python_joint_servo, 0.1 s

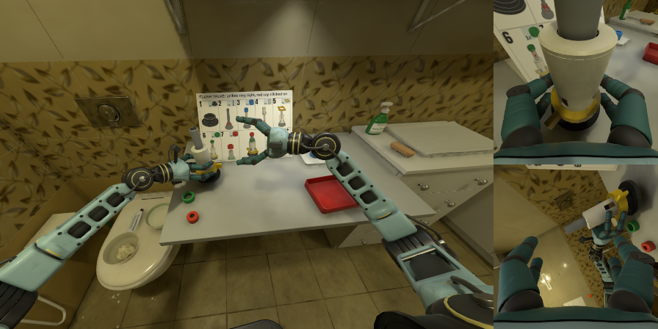R joints 31 42 -19 115 -91 47 -2, 544 -88 1050, 51 85 -16, -43 9 -90, 107, tips 19 -62 131, 19 62 131, -19 62 131, -19 -62 131. L joints 50 40 -55 91 -89 30 -118, 623 47 912, 53 -78 -34, -81 -58 7, 45, tips 19 31 130, 19 -30 130, -19 -44 131, -19 44 131. Torso joints 614. Base. Head -11 41. Camera 137 -17 1322, 73 -15 -66, -20 -98 0
right.servo_j([0.540, 0.732, -0.333, 2.000, -1.590, 0.817, -0.043])
right.gripper.move(0.107)
right.move_thumb(0.019, -0.062, 0.131)
right.move_index(0.019, 0.062, 0.131)
right.move_middle(-0.019, 0.062, 0.131)
right.move_ring(-0.019, -0.062, 0.131)
left.servo_j([0.873, 0.692, -0.959, 1.580, -1.559, 0.531, -2.066])
left.gripper.move(0.045)
left.move_thumb(0.019, 0.031, 0.130)
left.move_index(0.019, -0.030, 0.130)
left.move_middle(-0.019, -0.044, 0.131)
left.move_ring(-0.019, 0.044, 0.131)
torso.move(0.614)
base.move(0.000, 0.000, 0.000)
head.move(-0.200, 0.721)

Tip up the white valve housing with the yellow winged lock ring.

right.servo_j([0.482, 0.684, -0.320, 1.986, -1.560, 0.747, 0.506])
left.servo_j([0.935, 0.717, -0.966, 1.642, -1.652, 0.553, -1.681])
left.gripper.move(0.030)
left.move_thumb(0.019, 0.013, 0.126)
left.move_index(0.019, 0.000, 0.120)
left.move_middle(-0.019, -0.001, 0.120)
left.move_ring(-0.019, 0.001, 0.120)
